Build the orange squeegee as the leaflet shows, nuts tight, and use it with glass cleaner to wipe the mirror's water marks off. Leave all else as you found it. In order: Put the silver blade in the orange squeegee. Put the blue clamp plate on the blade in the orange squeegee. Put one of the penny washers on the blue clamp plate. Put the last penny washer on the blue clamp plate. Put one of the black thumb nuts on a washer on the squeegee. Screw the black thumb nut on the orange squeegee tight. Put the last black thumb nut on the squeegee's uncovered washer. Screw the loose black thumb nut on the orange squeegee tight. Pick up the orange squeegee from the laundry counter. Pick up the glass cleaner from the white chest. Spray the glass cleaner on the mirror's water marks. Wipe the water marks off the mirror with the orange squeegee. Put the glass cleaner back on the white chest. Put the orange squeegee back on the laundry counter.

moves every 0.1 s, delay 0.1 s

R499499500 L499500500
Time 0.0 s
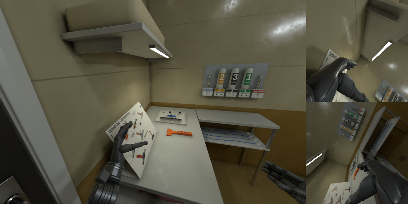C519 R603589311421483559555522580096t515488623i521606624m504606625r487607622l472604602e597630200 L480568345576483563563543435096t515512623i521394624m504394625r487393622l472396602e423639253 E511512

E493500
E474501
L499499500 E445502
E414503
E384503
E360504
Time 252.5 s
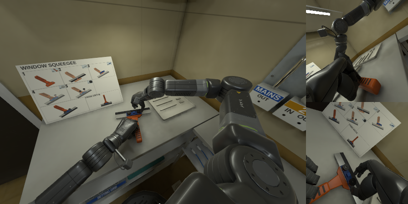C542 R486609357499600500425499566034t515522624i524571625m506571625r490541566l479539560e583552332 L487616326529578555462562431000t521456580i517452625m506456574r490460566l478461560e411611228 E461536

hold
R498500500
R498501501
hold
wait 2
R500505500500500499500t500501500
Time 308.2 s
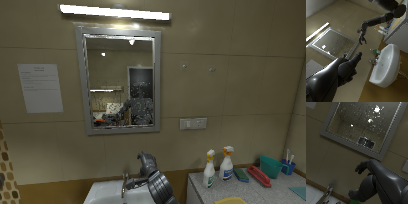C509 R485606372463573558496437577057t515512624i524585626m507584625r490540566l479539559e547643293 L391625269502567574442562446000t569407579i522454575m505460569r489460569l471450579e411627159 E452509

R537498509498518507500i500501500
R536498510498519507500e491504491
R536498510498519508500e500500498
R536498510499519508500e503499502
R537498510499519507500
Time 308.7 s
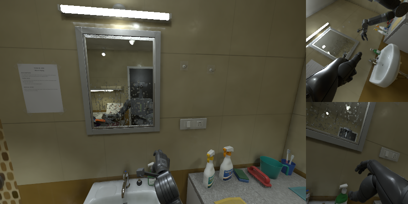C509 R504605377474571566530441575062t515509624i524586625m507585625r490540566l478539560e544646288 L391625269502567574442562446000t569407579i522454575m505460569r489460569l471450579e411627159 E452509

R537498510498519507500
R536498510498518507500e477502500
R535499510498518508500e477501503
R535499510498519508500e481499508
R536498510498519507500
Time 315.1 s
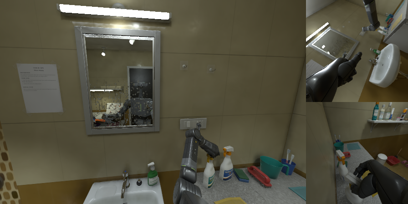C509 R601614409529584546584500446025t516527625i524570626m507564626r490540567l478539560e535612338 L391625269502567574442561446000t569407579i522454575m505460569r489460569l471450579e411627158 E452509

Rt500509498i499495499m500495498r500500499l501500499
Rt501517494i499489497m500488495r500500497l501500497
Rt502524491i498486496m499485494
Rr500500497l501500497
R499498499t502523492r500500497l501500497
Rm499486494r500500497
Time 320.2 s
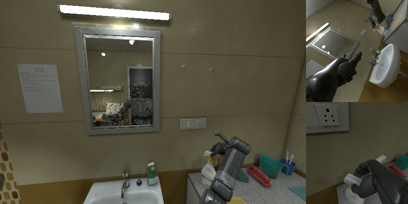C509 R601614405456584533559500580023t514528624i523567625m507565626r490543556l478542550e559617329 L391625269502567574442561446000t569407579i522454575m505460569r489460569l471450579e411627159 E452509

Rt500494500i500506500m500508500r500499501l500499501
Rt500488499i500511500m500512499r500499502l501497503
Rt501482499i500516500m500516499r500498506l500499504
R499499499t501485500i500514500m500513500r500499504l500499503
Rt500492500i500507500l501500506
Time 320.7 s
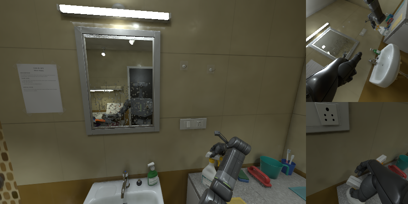C509 R601614405456584533559500580058t515511624i523585625m507582625r490541560l478540554e558617329 L391625269502567574442561446000t569407579i522454575m505460569r489460569l471450579e411627159 E452509

Ri500501500r500498503
Rm499501500r500498503
Rr500499503l500500502
R500497499r500500502
R503490496
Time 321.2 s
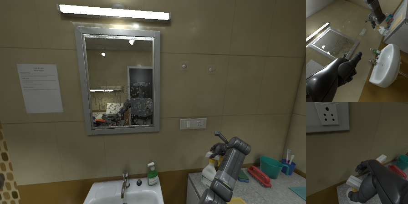C509 R601614405456584533559500580062t514508624i523586625m506585625r490539564l479539559e558617328 L391625269502567574442561446000t569407579i522454575m505460569r489460569l471450579e411627159 E452509

R507483493r500501501
R510478491r500501501
R510478491
R510478492
R509480493
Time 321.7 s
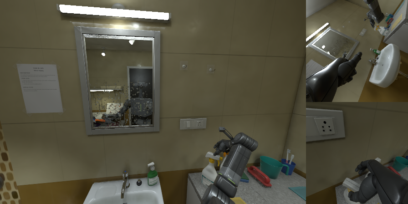C509 R605606402456584533560500580062t514508624i523586625m506585625r490540566l479539560e562613330 L391625269502567574442561446000t569407579i522454575m505460569r489460569l471450579e411627159 E452509

R505487495
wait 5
R499499500
hold
hold
hold
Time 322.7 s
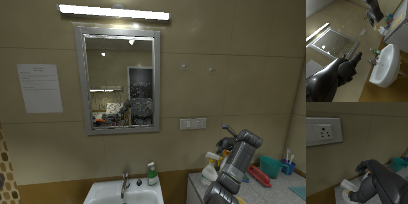C509 R607602400456584533559500580062t514508624i523586625m506585625r490540566l479539560e565610331 L391625269502567574442561446000t569407579i522454575m505460569r489460569l471450579e411627159 E452509

R496499494505506500500t501495501i501504500m500505500
R493499487509513501500t501491501i501509500m500509500
R491499484511516501500
R492498484511516501500
R492499484511516501500
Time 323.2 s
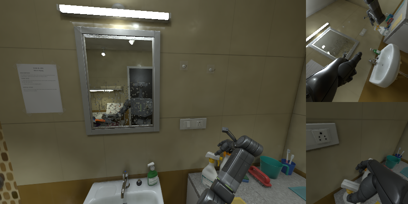C509 R605601396463578550573491568079t515500625i524594625m506593625r490540566l479539560e557617329 L391625269502567574442561446000t569407579i522454575m505460569r489460569l471450579e411627159 E452509

R492500484511515501500
R492500485511515500500
R492500485511516500500
R492500485511516501500
R492500485511516501500e464513487
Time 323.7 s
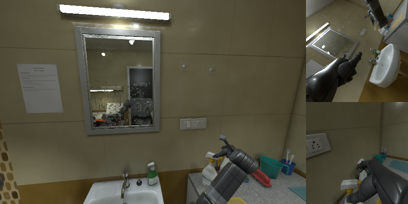C509 R602601388482564574590480539080t515499625i524595625m506594625r490540566l479539560e536629323 L391625269502567574442561446000t569407579i522454575m505460569r489460569l471450579e411627159 E452509

R492501486511516501500
R492502488511515501500
R492502489511515501500
R493503490511516500500
R492504491511516500500
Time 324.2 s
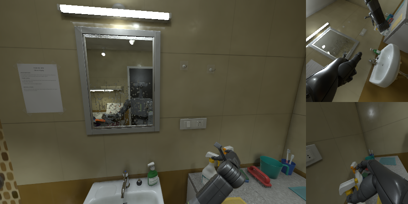C509 R600601383502549587597477511080t515499625i524595625m506594625r490540566l479539560e520632317 L391625269502567574442561446000t569407579i522454575m505460569r489460569l471450579e411627159 E452509

R492505492511516501500
R493506492511516501500
R493509492511516501500
R493511493511516500500
R493512495511516500500e459468501
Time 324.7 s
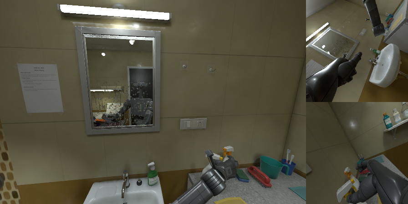C509 R597605379527532591596479479080t515499625i524595625m506594625r490540566l479539560e496626313 L391625269502567574442561446000t569407579i522454575m505460569r489460569l471450579e411627159 E452509

R493514497511516501500e463462507
R493516499511516501500e470460511
R493517500511516500500
R494518501511516500500
R495518501511516501500
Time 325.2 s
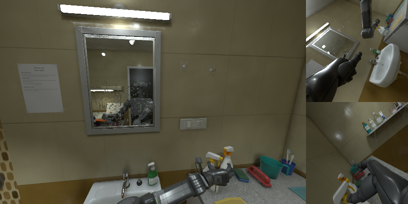C509 R594612378552515584586487450080t515499625i524595625m506594625r490540566l479539560e480608316 L391625269502567574442561446000t569407579i522454575m505460569r489460569l471450579e412627159 E452509

R495518502512516501500
R495518502511516501500
R495517502510515501500
R497510500507510501500
hold
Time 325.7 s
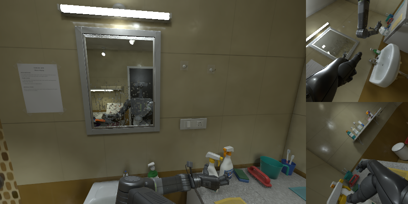C509 R592621378573501569569500427080t515499625i524595625m506594625r490540566l479539560e480595325 L391625269502567574442561446000t569407579i522454575m505460569r489460569l471450579e411627159 E452509

R501499499
hold
R501500501
R501502511
R502505522499501499500
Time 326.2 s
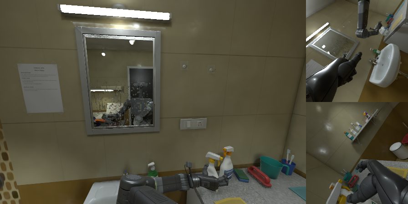C509 R592622379574500568568501426080t515499625i524595625m506594625r490540566l479539560e481594326 L391625269502567574442562446000t569407579i522454575m505460569r489460569l471450579e411627159 E452509

R503507529
R505507530
R508505525500501500500e521499516
R512502520e520499514
R515500516e519500512
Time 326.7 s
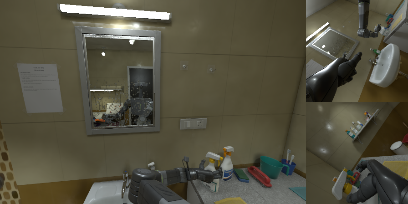C509 R595625393575500566566499425080t515499625i524595625m506594625r490540566l479539560e492594335 L391625269502567574442561446000t569407579i522454575m505460569r489460569l471450579e411627158 E452509

R515499513e517501510
R513499510
R510499508
R509498507
R508498506
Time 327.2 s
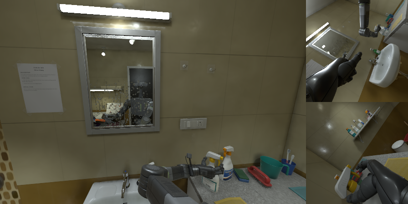C509 R601625398575500566566499425080t515499625i524595625m506594625r490540566l479539560e498594338 L391625269502567574442561446000t569407579i522454575m505460569r489460569l471450579e411627158 E452509

Rt500500499
R502499500
hold
Rt500505500i499494500m500495500
Rt501510500i499488500m500489500
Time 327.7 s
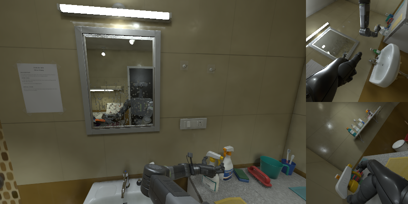C509 R602625400575500566566499425080t514499624i524594625m506594625r490540566l479539560e501595339 L391625269502567574442561446000t569407579i522454575m505460569r489460569l471450579e411627158 E452509

Rt501514501i500487500m500488500
Rt501514501i500488500m500488500
Rt501512500i500488500m500492500
Rt501502500i500499500m500499500
Rt501507500i500499500m500498499r500500498l500500498
Rr500500497
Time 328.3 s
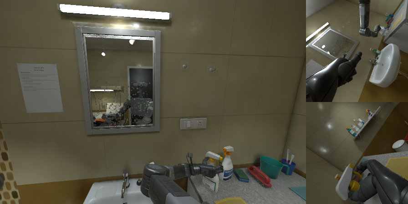C509 R603625400575500566566499425058t515509625i524581626m506583626r490540566l479539560e500595339 L391625269502567574442561446000t569407579i522454575m505460569r489460569l471450579e411627159 E452509

Rt501508500i499497500m500496499l501500497
Rr500500497
Rr500500497l501501498
Rl500500498
Rr500500497l500500498
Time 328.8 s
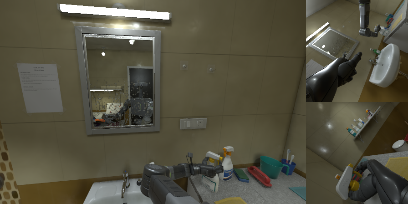C509 R602625400575500566566499425058t515510625i523582626m506583625r490540561l479540556e500595339 L391625269502567574442561446000t569407579i522454575m505460569r489460569l471450579e411627158 E452509

hold
Rr500501498l500501498
R502499499
hold
Rr499501499l500501499
hold
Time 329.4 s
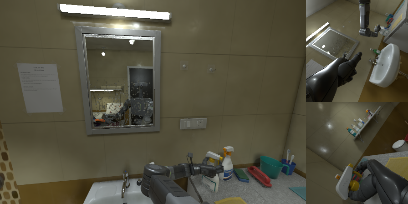C509 R603625400575500566566499425058t515510625i523582626m506583625r490541558l479541553e501595339 L391625269502567574442561446000t569407579i522454575m505460569r489460569l471450579e411627158 E452509

hold
R501495499t500509499i500496499r500501499l500500499
R501491499m500495499
R500486499t501510499r500501499l500500499
R500484498t505510500r500501499
R500480498t508510500
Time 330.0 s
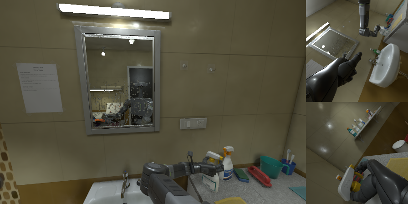C510 R603622399575500566566499425057t509510624i524580625m505583625r490542556l478541551e499593339 L391625269502567574442561446000t569407579i522454575m505460569r489460569l471450579e411627158 E452509

R499477498
R499482498t510510500
hold
hold
hold
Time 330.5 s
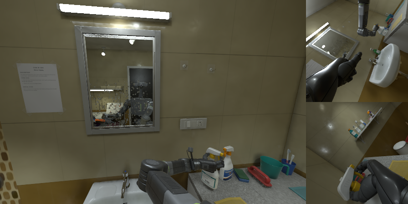C509 R603616400575500566566499425057t512510624i524581625m505583625r490543556l478542551e498589340 L391625269502567574442561446000t569407579i522454575m505460569r489460569l471450579e411627158 E452509

R501497498
hold
R500496497
R499495497
hold
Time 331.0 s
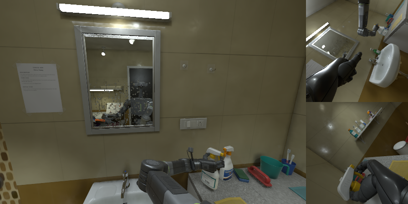C509 R603616399575500566566499425057t512510624i524581625m505583625r490543556l478542551e498590340 L391625269502567574442561446000t569407579i522454575m505460569r489460569l471450579e411627158 E452509

hold
hold
R501497498
Rt509510499i499497500e499514494
Re497523489
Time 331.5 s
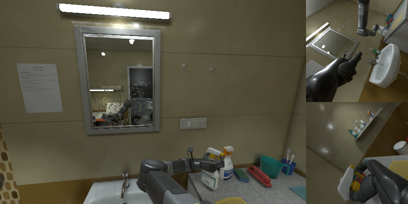C510 R603616399575500566566499425057t512510624i524581625m505583625r490543556l478542551e497591339 L391625269502567574442561446000t569407579i522454575m505460569r489460569l471450579e411627158 E452509

Re498527487
Re500525488
Re503525488
Re504525488
Re506524488
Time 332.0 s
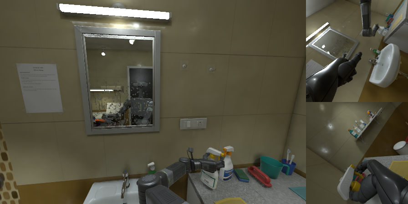C509 R603616399575500566566499425057t513510624i523581625m505583625r490543556l478542551e497603333 L391625269502567574442561446000t569407579i522454575m505460569r489460569l471450579e411627158 E452509

Re508524488
R500496498e510524487
Re513525487
Re516525487
Re518524487
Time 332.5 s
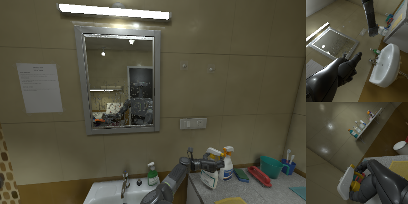C509 R603616399575500566566499425057t513510624i523581625m505583625r490543556l478542551e504618325 L391625269502567574442561446000t569407579i522454575m505460569r489460569l471450579e411627158 E452509

Re521523487
Re525523486
Re528521486
Re531519487
Re534517488
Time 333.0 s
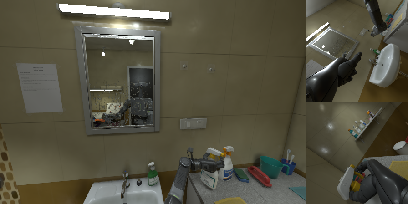C509 R603616399575500566566499425057t513510624i523581625m505583625r490543556l478542551e517630318 L391625269502567574442561446000t569407579i522454575m505460569r489460569l471450579e411627158 E452509

Re537515488
Re539511490
Re541508491
R499494497e538505492
R498487489e522505490
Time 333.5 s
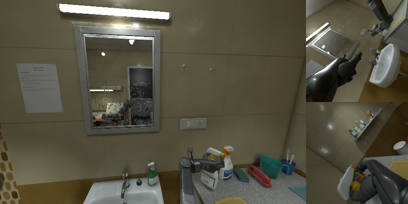C509 R602616399575500566566499425057t513510624i523581625m505583625r490543556l478542551e537635313 L391625269502567574442561446000t569407579i522454575m505460569r489460569l471450579e411627158 E452509

R496477480e506507487
R493469472
R492465468
R491464467
R489466469501499500500
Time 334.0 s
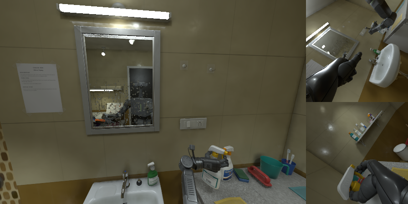C509 R600604388575501567567499425057t513510624i523581625m506583625r490543556l478542551e537639307 L391625269502567574442561446000t569407579i522454575m505460569r489460569l471450579e411627158 E452509

R486472476501497500500
R483479483501493500500
R481484488501488500500e501508480
R479488491501483500500e511509475
R476491494501480500500e519508473
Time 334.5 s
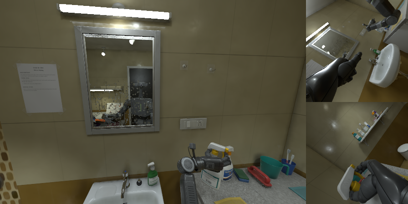C509 R591594379565501576576499435057t513510624i523581625m506583625r490543556l478542551e534642300 L391625269502567574442561446000t569407579i522454575m505460569r489460569l471450579e411627158 E452509

R475493496501480500500e526506475
R473493498501480500500e522504477
R473494500501480500500e518503480
R473495500501480501500e525500481
R473495500500480501500e529498483
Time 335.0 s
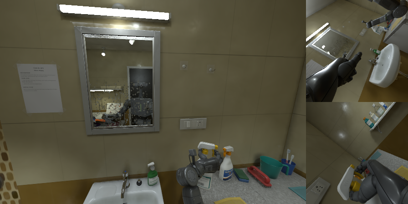C509 R575592379530500595595499470057t513510624i523581625m506583625r490543556l478542551e548645285 L391625269502567574442561446000t569407579i522454575m505460569r489460569l471450579e411627159 E452509

R473494500500480500500e524497484
R473495500500480500500e518498485
R474495500500480501500
R474494500500480501500
R473494500501481500500
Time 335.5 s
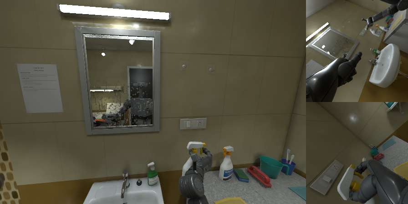C509 R560590380495501600600500505057t513510624i523581625m506583625r490543556l478542551e558644277 L391625269502567574442561446000t569407579i522454575m505460569r489460569l471450579e411627159 E452509

R469494500501483500500
R462494500500483501500
R456493500500482501500
R452493500500481500500
R451493499500480500500
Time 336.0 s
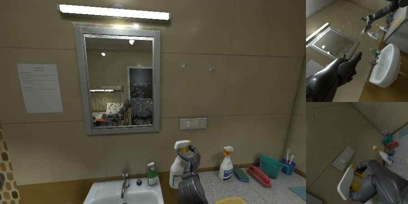C509 R542588380467500594594500533057t513510624i523581625m506583625r490543556l478542551e563642277 L391625269502567574442561446000t569407579i522454575m505460569r489460569l471450579e411627159 E452509

R451493499500480500500
R452492498500480501500
R452492497500481501500
R451491496500481501500e527479531
R451492495499481500500e548457547
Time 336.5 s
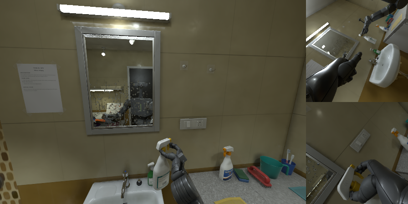C509 R516585379437500578578499563057t513510624i523581625m506583625r490543556l478542551e567639284 L391625269502567574442561446000t569407579i522454575m505460569r489460569l471450579e411627159 E452509

R452492495499481500500e556436559
R452493494499481500500e547421566
R451492492500482500500e531412567
R450491490500482500500e512410564
R453490490500483501500e497419553
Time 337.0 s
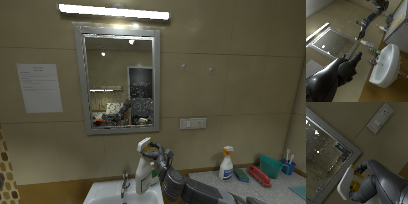C509 R489583375415500553553499585057t513510624i523581625m506583625r490543556l478542551e589607312 L391625269502567574442561446000t569407579i522454575m505460569r489460569l471450579e411627158 E452509

R465493492499487500500e491443535
R478493495499492500500e491467520
R485495495499495500500e492481513
R487494495500495501500e492482511
R486495495500495500500e493485510
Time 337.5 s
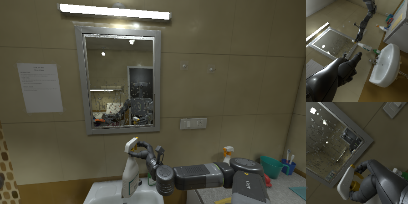C509 R475581371407500537537500593057t514510624i523581625m506583625r490543556l478542551e587581330 L391625269502567574442561446000t569407579i522454575m505460569r489460569l471450579e411627158 E452509

R485495495500495500500e491486510
R486495496499495500500e492488508
R490495497499496500500e495491505
R492495497499497500500e496494504
R493496496500497501500e496494504
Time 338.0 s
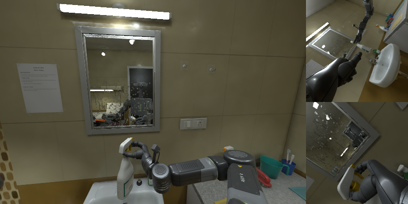C509 R468580369404501529529500596057t514510624i523581625m506583625r490543556l478542551e583575334 L391625269502567574442561446000t569407579i522454575m505460569r489460569l471450579e411627158 E452509

R492496496500497501500e495493505
R493496496500497500500e495493504
R493494497e496493505
R493495497499498500500e495493505
R493494497499497501500e495493504
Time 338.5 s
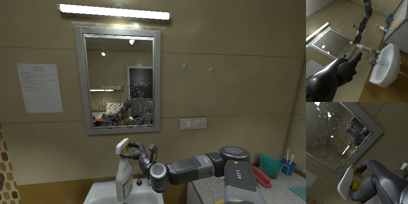C509 R464580368403501525525500597057t513510624i523581625m506583625r490543556l478542551e580572336 L391625269502567574442561446000t569407579i522454575m505460569r489460569l471450579e411627158 E452509

R493494497499497501500e496494504
R493494497500497500500e495495504
R493495497500497500500e495495504
R491494496500497500500e494495505
R485494494500495501500e489494508
